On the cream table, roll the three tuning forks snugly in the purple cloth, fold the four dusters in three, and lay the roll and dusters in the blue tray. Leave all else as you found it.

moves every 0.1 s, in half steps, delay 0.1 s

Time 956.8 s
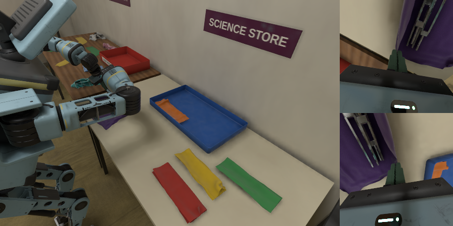C538 R434665483523595522568468566001e459608405 L398665518525595520436532430002e314593533

R485506482507496491500 L482506481510500492500
R485508484508496493500 L483510483510500492500
R486510486508496493500 L485512484508500493500
R489510487506498493500 L488512485506500493500
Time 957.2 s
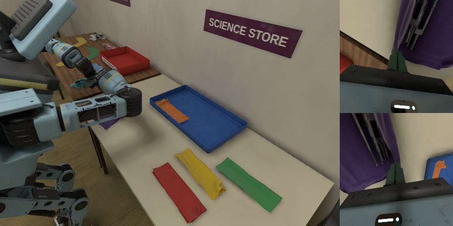C538 R431667480528592528564460566001e460609403 L394666514531592526438540432002e311595533

R492508490505498496500 L489510489
R496506495 L494504496502500499500
hold
hold
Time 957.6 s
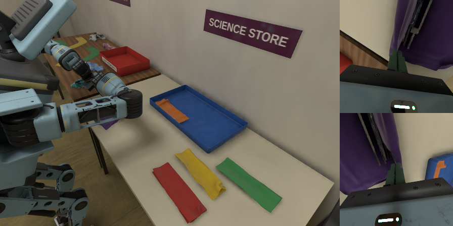C538 R430668479529591530563458565001e461610402 L393668513532591528439542433002e311596533

hold
R494502496 L496504495
R490506491501500497500 L489506489501500497500
R488508485 L485510484
R485508484502498499500 L485512482502500499500
